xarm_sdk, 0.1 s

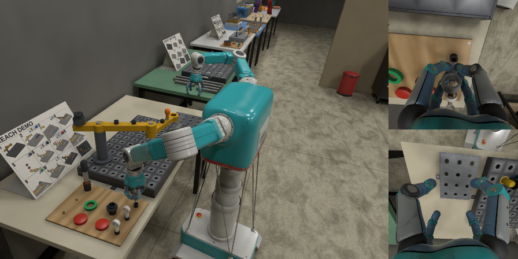R 395 -315 179, 0 1 -100, 54 84 1, 80, tips 0 -47 123, 47 0 123, 0 47 123, -47 0 123. L 267 504 23, 1 0 -100, -55 -83 -1, 11, tips 0 11 123, 12 0 123, 0 -13 123, -12 0 123. Base. Camera -277 1207 868, 34 -79 -50, -90 -43 7
right.set_servo_cartesian([394.7, -315.0, 178.9, 179.6, 0.0, 147.2])
right.set_gripper_position(542)
right.move_thumb(0.0, -46.7, 123.3)
right.move_index(46.9, 0.0, 122.7)
right.move_middle(0.0, 47.1, 122.9)
right.move_ring(-47.2, 0.0, 123.0)
left.set_servo_cartesian([267.0, 504.1, 22.6, -179.4, -0.5, -33.6])
left.set_gripper_position(71)
left.move_thumb(0.0, 10.9, 123.3)
left.move_index(12.3, 0.0, 123.5)
left.move_middle(0.0, -13.0, 123.3)
left.move_ring(-11.5, 0.0, 122.7)
base.move(0.0, 0.0, 0.0)

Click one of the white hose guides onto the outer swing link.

right.set_servo_cartesian([394.7, -314.9, 178.8, 179.6, 0.0, 147.2])
right.set_gripper_position(541)
right.move_index(47.4, 0.0, 122.6)
right.move_middle(0.0, 47.0, 122.8)
right.move_ring(-47.3, 0.0, 122.9)
left.set_servo_cartesian([265.9, 503.5, 34.7, -179.5, -0.5, -33.6])
left.set_gripper_position(0)
left.move_thumb(0.0, -1.4, 116.7)
left.move_index(-7.0, 0.0, 112.8)
left.move_middle(0.0, 5.5, 113.3)
left.move_ring(4.6, 0.0, 112.9)
